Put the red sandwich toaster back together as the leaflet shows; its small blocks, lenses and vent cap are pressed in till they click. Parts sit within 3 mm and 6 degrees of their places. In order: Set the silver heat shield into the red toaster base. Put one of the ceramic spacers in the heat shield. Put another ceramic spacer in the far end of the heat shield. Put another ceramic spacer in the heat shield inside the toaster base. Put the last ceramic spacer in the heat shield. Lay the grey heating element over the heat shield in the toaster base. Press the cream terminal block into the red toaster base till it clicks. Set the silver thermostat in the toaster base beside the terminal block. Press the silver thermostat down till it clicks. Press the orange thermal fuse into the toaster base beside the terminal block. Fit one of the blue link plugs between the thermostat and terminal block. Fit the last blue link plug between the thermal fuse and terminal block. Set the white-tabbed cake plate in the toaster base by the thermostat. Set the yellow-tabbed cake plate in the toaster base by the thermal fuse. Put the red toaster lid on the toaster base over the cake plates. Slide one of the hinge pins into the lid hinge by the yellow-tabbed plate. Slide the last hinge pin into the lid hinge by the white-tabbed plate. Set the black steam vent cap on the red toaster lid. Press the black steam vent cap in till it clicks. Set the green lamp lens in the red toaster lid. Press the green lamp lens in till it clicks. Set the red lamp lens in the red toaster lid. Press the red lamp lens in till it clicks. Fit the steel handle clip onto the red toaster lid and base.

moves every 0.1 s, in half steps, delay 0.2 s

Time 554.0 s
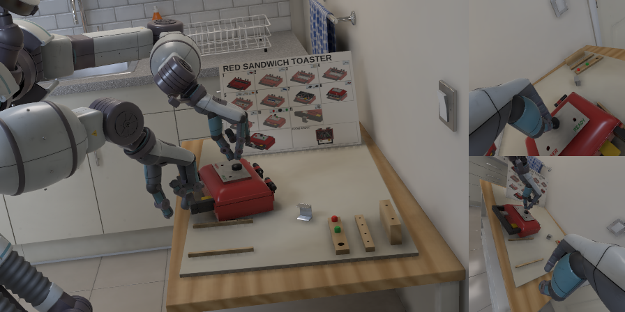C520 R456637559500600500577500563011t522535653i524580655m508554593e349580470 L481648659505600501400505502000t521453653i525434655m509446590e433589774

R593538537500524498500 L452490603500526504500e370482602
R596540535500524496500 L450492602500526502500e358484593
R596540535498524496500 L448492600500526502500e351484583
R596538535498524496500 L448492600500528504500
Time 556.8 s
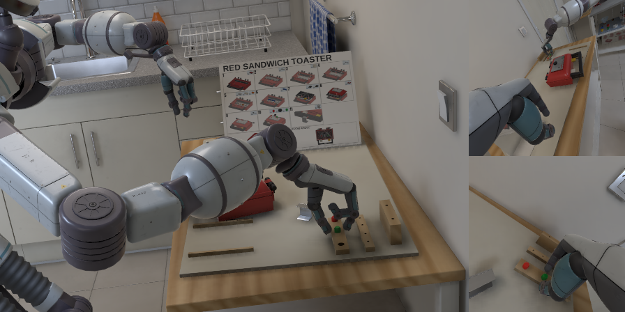C520 R539675589506600500600494498012t522535653i524581655m508554593e423623513 L442639738499600501426499567009t522463653i523421655m508446593e328581815

R500502502t500504500i500498500
Rt500505500i500496500
Rt500505500
Rt500505500i500496500
Ri500496500
Rt500504500
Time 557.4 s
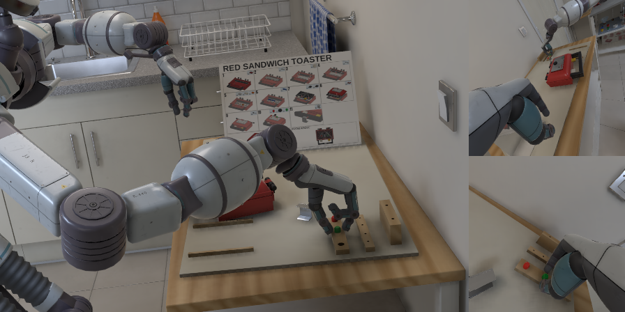C520 R539675589506600500600494498006t522539653i524577655m508554593e423623513 L442639738499600501426499567009t522463653i523421655m508446593e328581815

Rt500505500i501496500
R500502500t500503499i500498499
Rt500508498i501493498m500500497
Rt501512496i502488496m500499496
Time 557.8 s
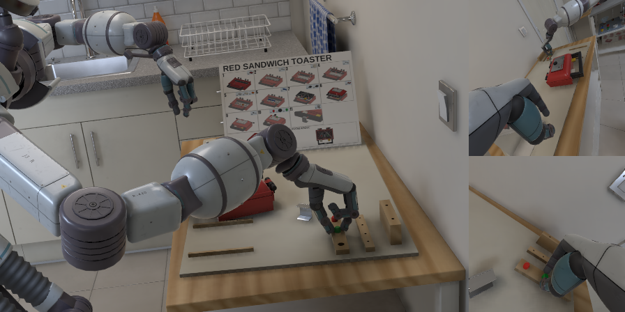C520 R539675589506600500600494498002t522542654i524574655m508554593e423623513 L442639738499600501426499567009t522463653i523421655m508446593e328581815

Rt501514496i502487496
Rt501514495i502487496m500500496
R500500500m500500496
R500488500t502514496m500500496
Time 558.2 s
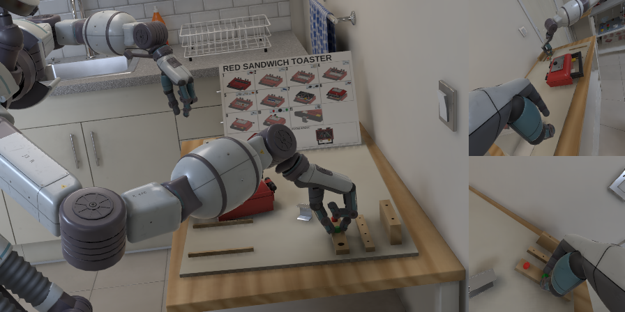C520 R539675589506600500600494498000t521543653i524573654m508554590e423623513 L442639738499600501426499567009t522463653i523421655m508446593e328581815

R500476500t502511497i502489496m500500496
R500470500t501506499i501493498m500500496
R498470502t501505499i501494499m500500496
R489472509500496502500m500500497
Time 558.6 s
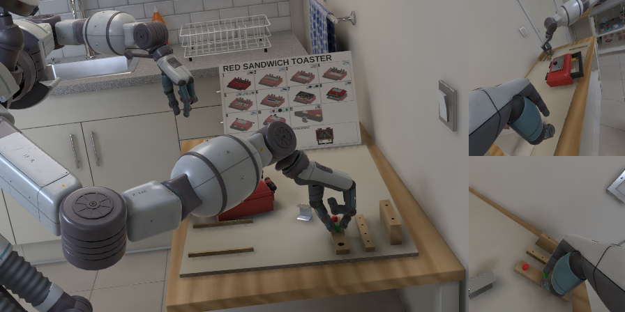C520 R539672589506600500600494498000t521544653i524573655m508554585e424623513 L442639738499600501426499567009t522463653i523421655m508446593e328581815

R478476520500492502500i501494498m500501498
R461478535500486500500m500502498e495488490
R444478548500478500500e491488485
R431476557500474500500e489492485
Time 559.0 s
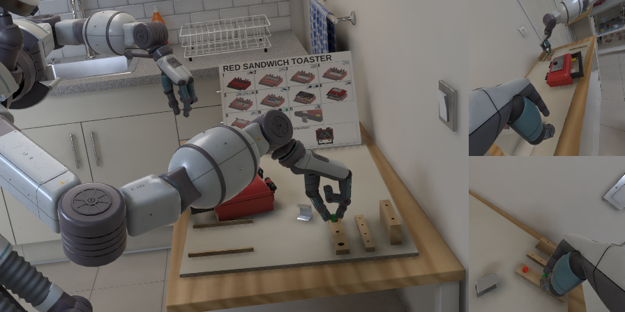C520 R537666591506600500600494501000t521543653i524574655m508554581e424621512 L442639738499600501426499567009t522463653i523421655m508446593e328581815

R425480564500472502500t501507498i501493498e491496489
R425478566500472502500t501509497i501491497e495494492
R425478568502470502500t501510497i501490497e496494494
R425478566502470502500t502511497i502488497m500500499e498494496
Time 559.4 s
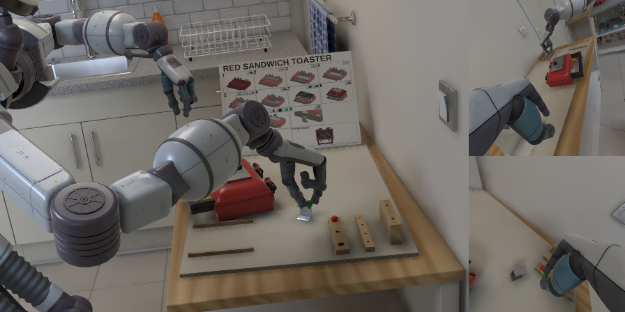C520 R523661603506600500598494519001t521543653i524574655m508556579e422619510 L442639738499600500426499567009t522463653i523421655m508446593e328581815

R425476566502470502500t502512496i502487496e502494500
R423476566500470502500t502513496e506496504
R423476568500472502500i502487495e510496507
R425476568502472502500e513496511
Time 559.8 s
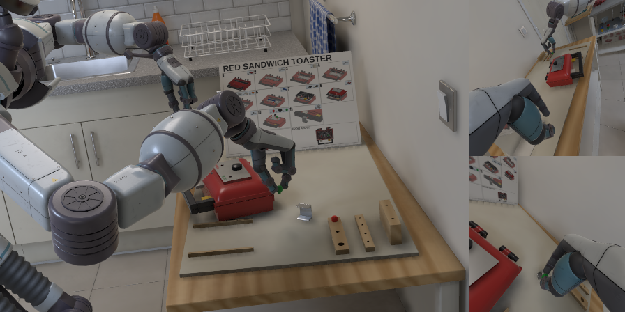C520 R507656618506600502592494539000t522544653i524573655m508556579e422617509 L442639738499600500426499567009t522463653i523421655m508446593e328580815

R427476567502470502500e515498513
R429478563502472502500e517498515
R435480557500474502500e519498517
R453496543500482500500e513502515
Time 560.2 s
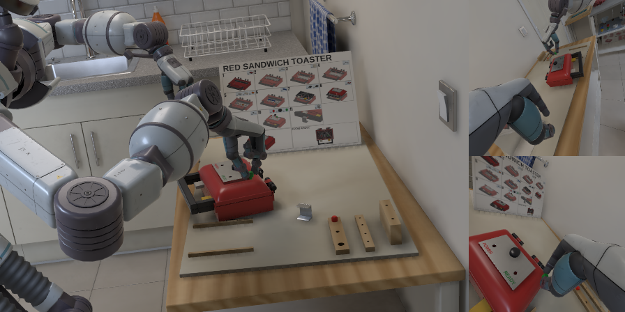C520 R491651633505600503581494558000t522544653i524573655m508556579e424617511 L442639738499600501426499567009t522463653i523421655m508446593e328580815

R472508526502490502500
R487510511502494502500
hold
hold
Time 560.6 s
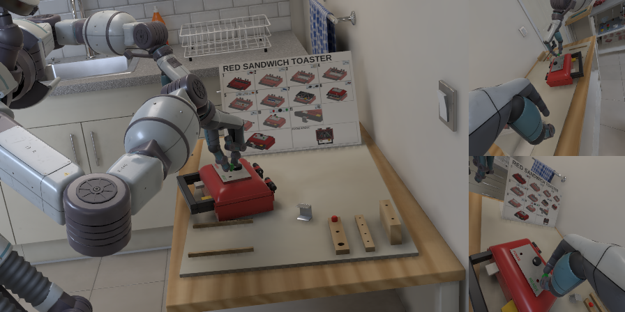C520 R480650642504600504573494568000t522544653i524573655m508556579e427617514 L442639738499600501426499567009t522463653i523421655m508446593e328581815

hold
hold
R498506500502500498500
R496512498504500494500
R496514498507500492500
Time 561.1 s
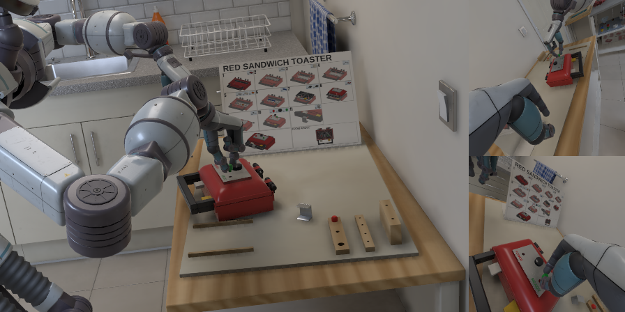C520 R480650642504600504572494569000t522544653i524573655m508556579e427617514 L442639738499600501426499567009t522463653i523421655m508446593e328581815

R496510498506500494500
R498508498
hold
R500500500500500498500
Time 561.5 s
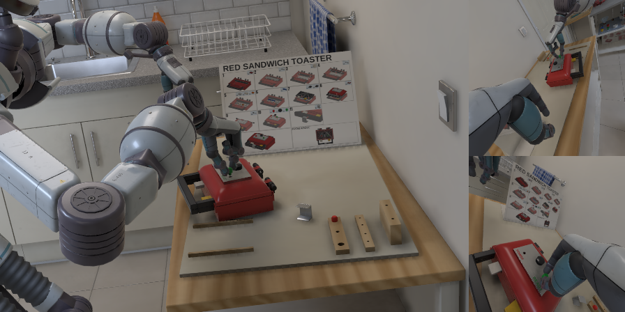C520 R479653642508599508572489569000t522544653i524573655m508556579e423620512 L442639738499600501426499567009t522463653i523421655m508446593e328581815

hold
hold
hold
R500502500t503516495i503483494
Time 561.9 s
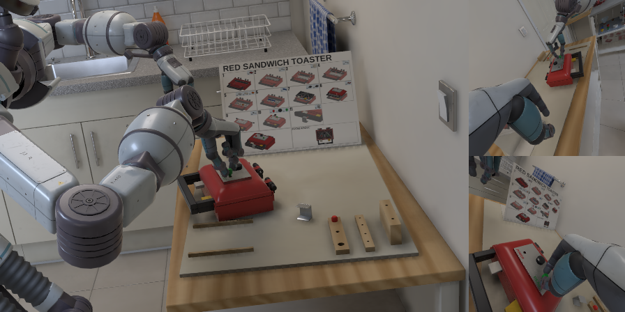C520 R479653642509599509571488569000t522544653i524573655m508556579e423621511 L442639738499600500426499567009t522463653i523421655m508446593e328581815

R500506500t503517495
R500510500i503482494
R500510500
R500510500t502514496i502484495
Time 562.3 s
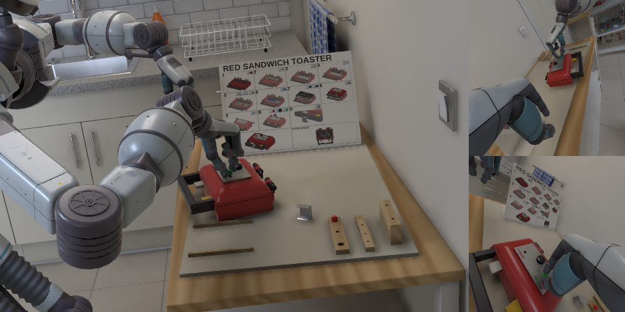C520 R479654642509599509571488569000t522544653i524573655m508556579e422621511 L442639738499600501426499567009t522463653i523421655m508446593e328581815

R500514500t502511496i502486495
R500518502t502513495i502484494
R500522502t502515495i503482493
R502526500t501517494
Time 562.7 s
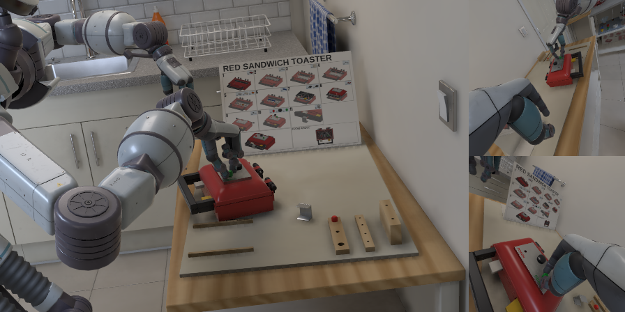C520 R479655642509599509571488569000t522545653i524574655m508556579e422622511 L442639738500600501426499567009t522463653i523421655m508446593e328581815

R502530500
R502534500t502516495
R504538500
R504544500
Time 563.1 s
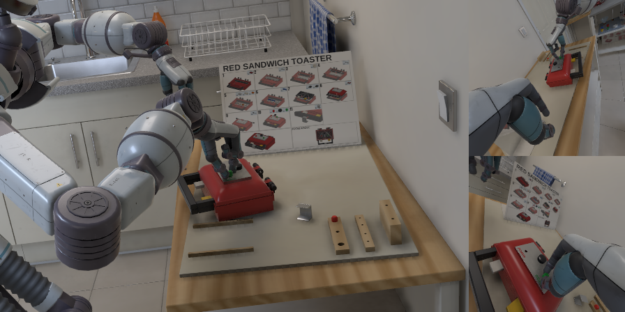C520 R479655642509599509571488569000t521546652i524574655m508556579e422622511 L441639738500600501426499567009t522463653i523421655m508446593e328580815

R506504500
hold
hold
Rt502514496i502489497
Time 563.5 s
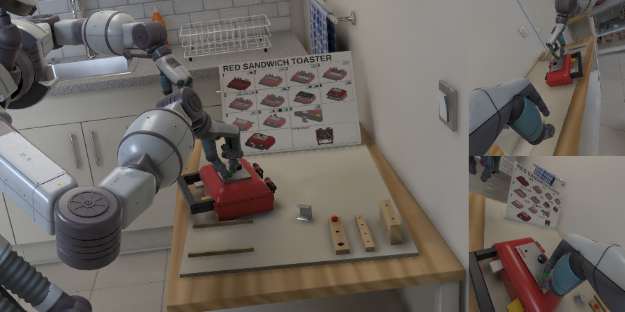C520 R479654642508599508571488569000t521546652i524573654m508556578e422622512 L442640738499600501426499567009t522463653i523421655m508446593e328581815

Rt500509497i500497499m500500501
Rt500502499i500502501m500499503
R504502500t499499500i499503501m500499505
Rm500499505
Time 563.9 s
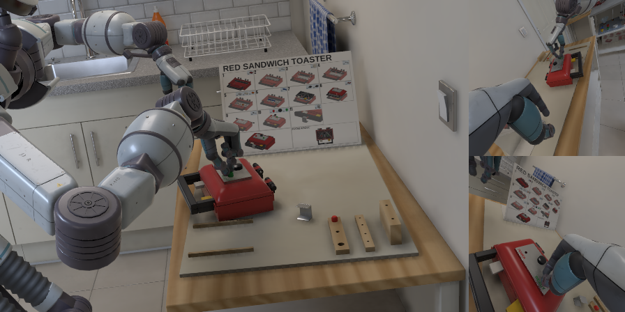C520 R479654643509599509571487569000t523550651i525568653m508556579e422622512 L441639738500600501426499567009t522463653i523421655m508446593e328581815

Ri500501500m500499504
Rt498502500m500500503
hold
R500500500t499501500i500498500m500500502
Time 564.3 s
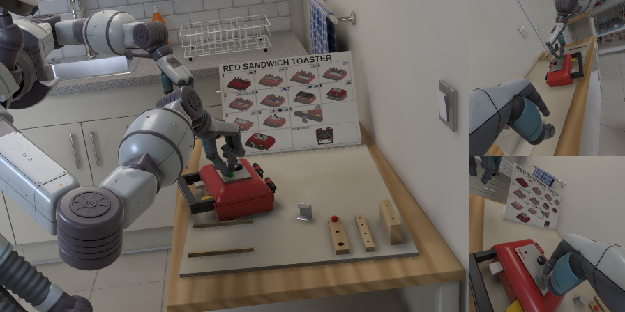C520 R479654643509599509571488569000t523548652i525570654m509554585e422622512 L442639738499600501426499567009t522463653i523421655m508446593e328581815

hold
R502502500
Rt499502500i500498500 L500502500
Rt499502500i500499500
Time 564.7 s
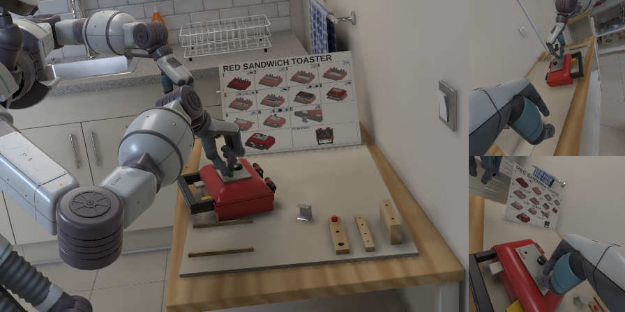C520 R479653643509599509571488569000t523548652i525569654m509554587e423622512 L442639738499600501426499567009t522463653i523421655m508446593e328581815

Rt500501500
Rt500499500i500501500
hold
Rt500498500i500502500
Ri500502500
Rt500496500i500504500
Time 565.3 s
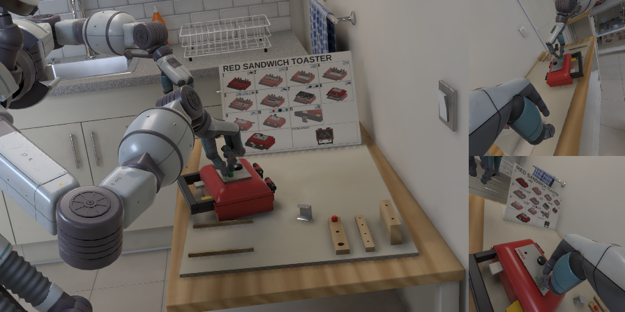C520 R479653643509599509571488569000t523548652i525569654m509554587e423622512 L442640738499600501426499567009t522463653i523421655m508446593e328581815

Rt499491500i499507500m500500501
Rt499489500i499508500m500500503
Rt499492501i499506501
Rt499497501m500500503
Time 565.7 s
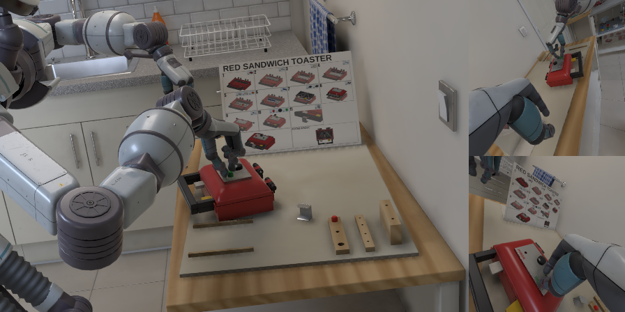C520 R479654643509599509571488569000t523543652i525573654m509554587e423622512 L442640738499600501426499567009t522463653i523421655m508446593e328581815

Rm500500503
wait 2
Ri500501500
R502500498498500502500
R504498496494500506500
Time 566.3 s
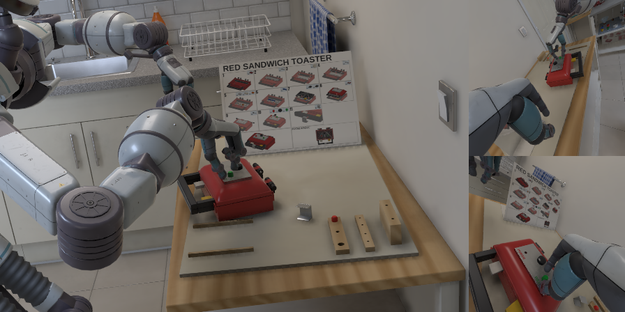C520 R479654643509599509571488569010t521536653i524579655m509554592e423622512 L442640738499600501426499567009t522463653i523421655m508446593e328581815

R504492498494500506500
R502488500494500506500
R502490500
hold
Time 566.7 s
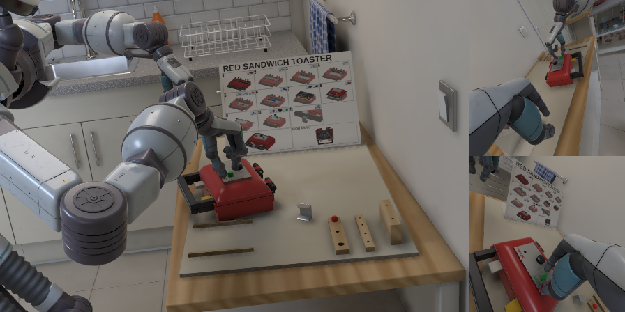C520 R480653642506600505572492569010t521536653i524580655m509554592e424620513 L442640738499600501426499567009t522463653i523421655m508446593e328581815

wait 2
Rt500504500i500498500
Rt500506500i500496500
Ri500496500
Rt500505500i500495500
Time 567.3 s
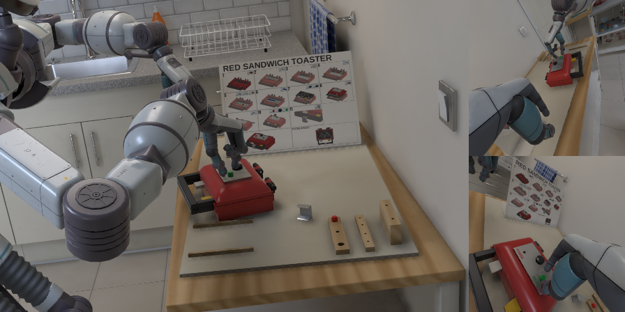C520 R480652642505600504572494569009t521537653i524580655m509554592e426619514 L442640738499600501426499567009t522463653i523421655m508446593e328581815

Rt500505500i500495500
Rt500505500i501495500
Rt500505500i501495500
Rt500505500i501495500
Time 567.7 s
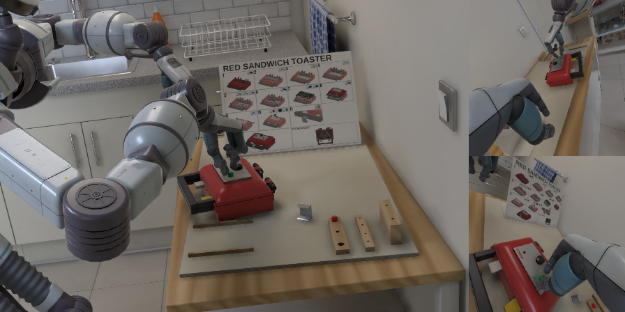C520 R480652642505600504572494569000t522544653i524574655m509554592e426619514 L442640738499600501426499567009t522463653i523421655m508446593e328581815

Rt499505500i500495500
Ri500495500
R500502500t501510497i502490497m500500499
R500506500t503524491i504477491m500500497
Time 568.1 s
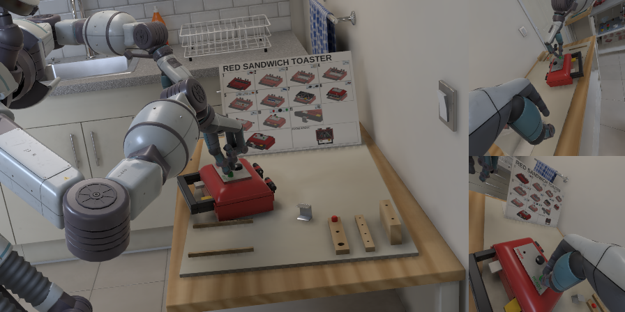C520 R480652642505600504572494569000t522549654i525568655m509554592e426619514 L442640738499600501426499567009t522463653i523421655m508446593e328581815

R500510502t502518494i503483494m500499496
R500512502t504530486i505470486m500500496
R500514500t505536482i507464481m500500496
R500518500t505531486i506470485m500500496
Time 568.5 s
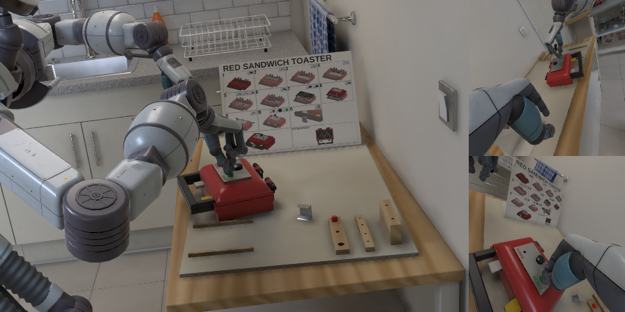C520 R480652642505600504572494569000t521552653i525566655m509554590e426620514 L442639738499600501426499567009t522463653i523421655m508446593e328581815

R500522500t506532485i506468484m500500496
R500526500t506532485m500500496
R502528500m500501497
R502532500
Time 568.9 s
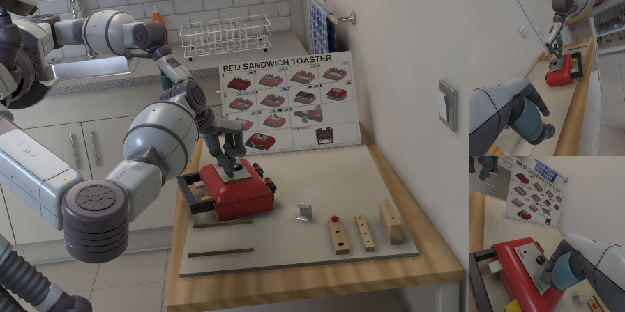C520 R480653642505600504572493569000t519553653i525565655m509554585e425620514 L442639738500600501426499567009t522463653i523421655m508446593e328580815

R502536500
R502540500
R502544500
R506504500500500500500
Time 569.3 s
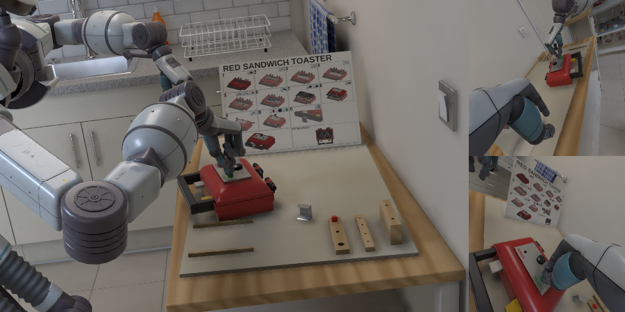C520 R479653642506600504572493569000t519553653i525565655m509555582e425621514 L441639738500600501426499567009t522463653i523421655m508446593e328580815

R504504498500500502500
R504508500t506531485
L500500500
hold
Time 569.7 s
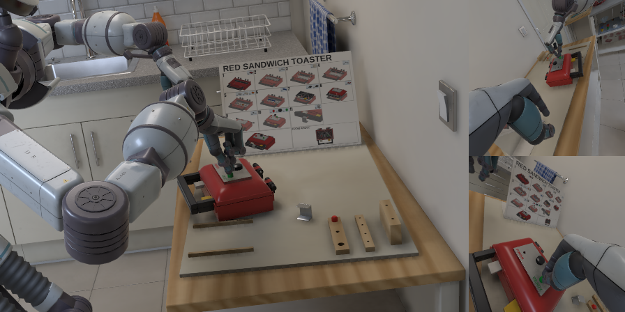C520 R480653643506600505572493569000t519553653i525565655m509555582e425621514 L442640738499600501426499567009t522463653i523421655m508446593e328581815

Rt507534484i507465482
R500508500500500502500t507534483i507465481
R500494498t506527487i506471486m500500501
R504478494t504507496i502491495m500499506
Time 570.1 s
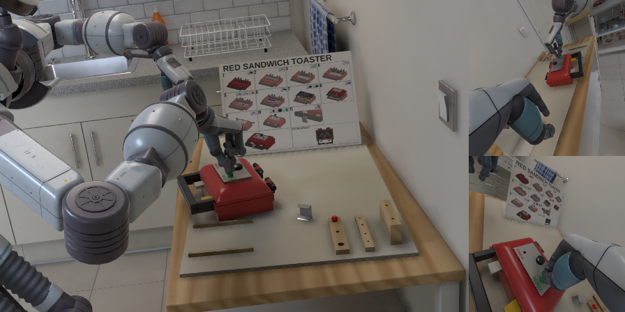C520 R480653642506600505572493569000t519553652i525565655m509555582e425621514 L442640738500600501426499567009t522463653i523421655m508446593e328581815

R521480484500508502500t502487500i498512500m500500508
R544498469500518502500t502483501i498516500m500500508
R567518457500526500500m500500506e494500496
R582530446498532500500m500500503e494502496
